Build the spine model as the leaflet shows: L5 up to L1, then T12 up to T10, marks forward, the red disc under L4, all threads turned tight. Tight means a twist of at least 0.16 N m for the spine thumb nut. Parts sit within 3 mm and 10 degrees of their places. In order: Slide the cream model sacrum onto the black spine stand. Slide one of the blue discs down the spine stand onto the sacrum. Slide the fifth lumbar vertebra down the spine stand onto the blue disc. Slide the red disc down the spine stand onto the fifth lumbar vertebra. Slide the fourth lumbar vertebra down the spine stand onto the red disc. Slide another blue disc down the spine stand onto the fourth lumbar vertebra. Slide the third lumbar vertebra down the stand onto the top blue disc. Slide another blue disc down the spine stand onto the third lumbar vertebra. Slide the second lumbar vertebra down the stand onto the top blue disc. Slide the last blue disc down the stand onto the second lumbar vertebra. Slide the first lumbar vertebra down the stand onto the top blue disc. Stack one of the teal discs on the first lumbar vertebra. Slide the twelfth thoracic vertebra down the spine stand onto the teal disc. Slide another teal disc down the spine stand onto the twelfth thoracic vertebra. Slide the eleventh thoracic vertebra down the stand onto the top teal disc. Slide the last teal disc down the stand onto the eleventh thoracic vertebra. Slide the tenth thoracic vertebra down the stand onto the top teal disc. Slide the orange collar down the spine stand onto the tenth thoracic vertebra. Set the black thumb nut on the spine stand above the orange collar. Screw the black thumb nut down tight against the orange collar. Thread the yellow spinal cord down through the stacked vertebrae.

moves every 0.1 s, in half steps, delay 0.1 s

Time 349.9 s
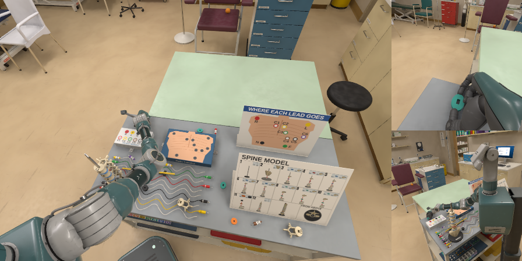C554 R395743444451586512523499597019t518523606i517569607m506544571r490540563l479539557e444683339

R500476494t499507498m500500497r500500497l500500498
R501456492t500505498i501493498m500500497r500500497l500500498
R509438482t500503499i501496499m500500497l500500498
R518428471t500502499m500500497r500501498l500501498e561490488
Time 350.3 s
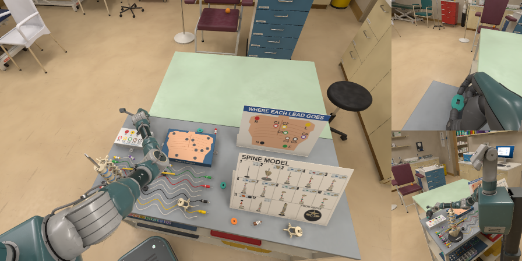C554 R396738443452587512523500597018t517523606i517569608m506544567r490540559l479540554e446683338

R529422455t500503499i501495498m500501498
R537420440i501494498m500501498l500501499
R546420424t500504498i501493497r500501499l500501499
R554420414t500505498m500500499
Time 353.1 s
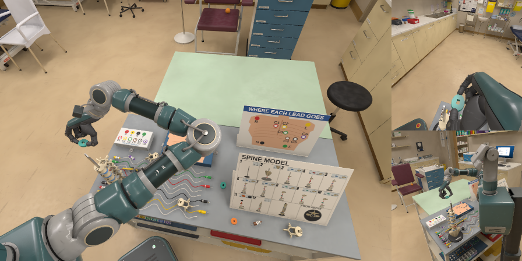C554 R394644338489587452403501523019t517523607i517569608m506545563r490543556l478542551e497621327

R499498497499500502500m500500502l501499501
Rt499502499i500495498
hold
R499500493
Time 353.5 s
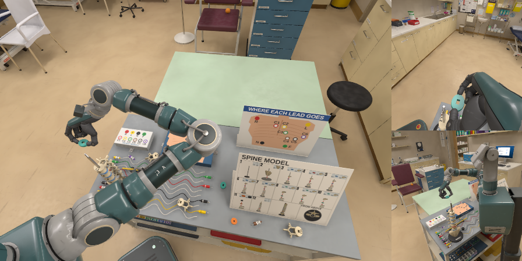C554 R394643338489587451403500523019t517523607i517569608m506545564r490543557l479541552e497621327

R500502483
R502504473
R504506463
R504506463500502500500
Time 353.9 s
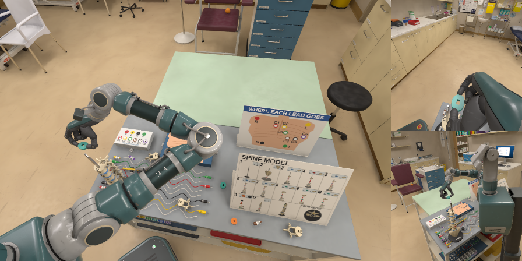C554 R395644335489587451403500523019t517523607i517569608m506545564r490543557l479541552e498624327

R502506473
R500504485
hold
hold
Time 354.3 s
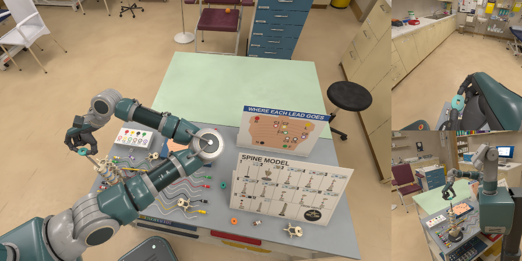C554 R395645331488586451403500524019t517523607i517569608m506545564r490543557l479541552e499629325

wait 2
R501502496
R501504496
R499506497
R499508497
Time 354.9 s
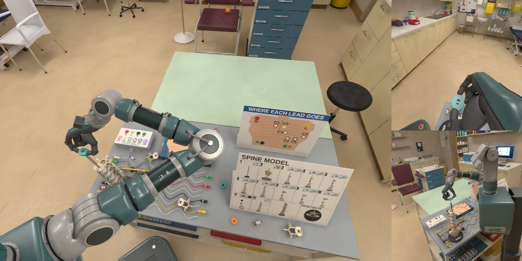C554 R395646331488586451403500524019t517523607i517569608m506545564r490543557l479541552e499630325

R499510497
R499512497
R499512497
R499508497
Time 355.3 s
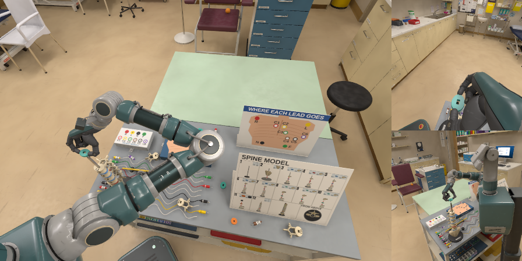C554 R395648331488586451403500523019t517523607i517569608m506545564r490543557l479541552e499632325

hold
R499498497t500503499i501494498
Rm500500499
Rr500500499l500501499
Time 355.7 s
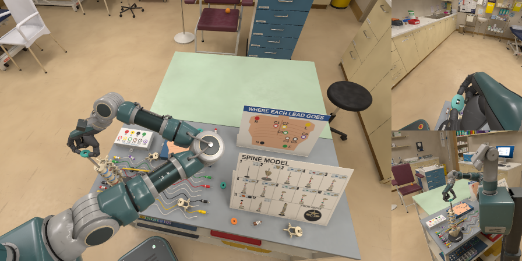C554 R395649331488586451403500523019t517523607i517569608m506545564r490543557l479541552e499632325

hold
hold
hold
R500506496t500502499i501496498
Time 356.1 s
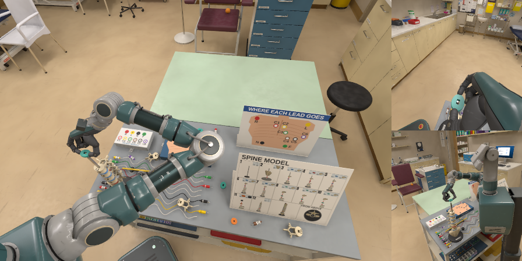C554 R395649331488586451403500523019t517523607i517569608m506545564r490543556l478542551e499632325

R500514496m500500501r500500501l500499501
R500530496i500495498
R499544497t499503499
R499566497t499502499
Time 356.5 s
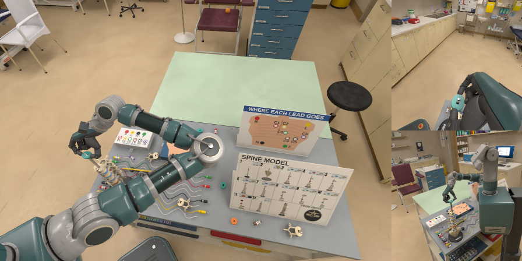C554 R396653331488586451403500523019t518523607i517569607m506545564r490542557l478541552e499634324

R499582497i501495499
R501592496503500499500t499502499i501494499
R503584499t499503499i501493498m500500499r500500499e506532479
R501558498t499504499l501501499e503516486
